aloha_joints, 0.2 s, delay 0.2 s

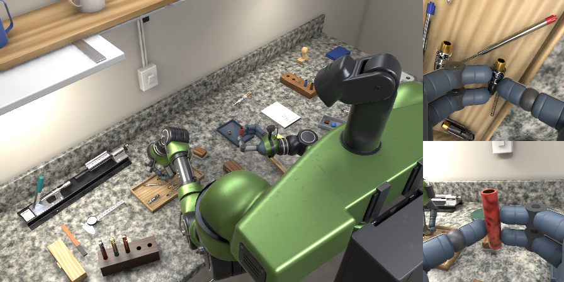R joints 21 1 99 90 -88 10, 609 -195 162, 89 46 0, 46 -89 0, 9, tips 0 -13 129, 12 13 130, -12 13 130. L joints -18 34 66 -29 -72 -132, 702 76 21, 0 0 -100, 88 48 0, 5, tips 0 12 129, 12 -10 131, -12 -10 131. Torso joints 683. Base. Camera -263 502 1206, 60 -40 -70, -56 -83 -1
[-0.308, 0.593, 1.150, -0.507, -1.258, -2.297, 0.04, 0.000, 0.012, 0.129, 0.012, -0.010, 0.131, -0.012, -0.010, 0.131, 0.369, 0.010, 1.734, 1.570, -1.540, 0.170, 0.07, 0.000, -0.013, 0.129, 0.012, 0.013, 0.130, -0.012, 0.013, 0.130, 0.683, 0.000, 0.000, 0.000]

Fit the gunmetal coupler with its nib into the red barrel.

[-0.299, 0.666, 1.037, -0.486, -1.173, -2.452, 0.01, 0.000, 0.010, 0.128, 0.012, -0.008, 0.130, -0.012, -0.009, 0.130, 0.369, 0.010, 1.734, 1.570, -1.540, 0.170, 0.00, 0.000, -0.009, 0.127, 0.012, 0.009, 0.129, -0.012, 0.009, 0.128, 0.683, 0.000, 0.000, 0.000]
